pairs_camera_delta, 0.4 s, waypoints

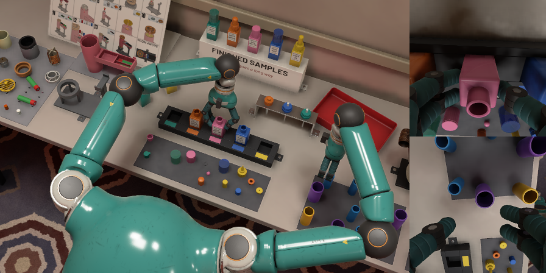R 351 82 1558, -3 55 83, -40 76 -52, 47, tips 0 -33 145, 12 31 147, -12 31 147. L 46 -43 1761, -8 68 73, 92 33 -21, 33, tips 0 26 145, 12 -24 146, -12 -24 147. Base. Camera 1520, 2 -55 -84

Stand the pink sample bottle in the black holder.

R: position x=+0 y=+0 z=+0 grip=+1 thumb thumb_x=+0 thumb_y=+0 thumb_z=+0 index index_x=+0 index_y=+1 index_z=+0 middle middle_x=+0 middle_y=+1 middle_z=+0 | L: position x=+0 y=-2 z=-3 rotation rx=+0.0 ry=+0.0 rz=+0.1 grip=+6 thumb thumb_x=+0 thumb_y=+4 thumb_z=+0 index index_x=+0 index_y=-4 index_z=+0 middle middle_x=+0 middle_y=-4 middle_z=+0 | base forward=+0 left=+0 turn_left=+0.0
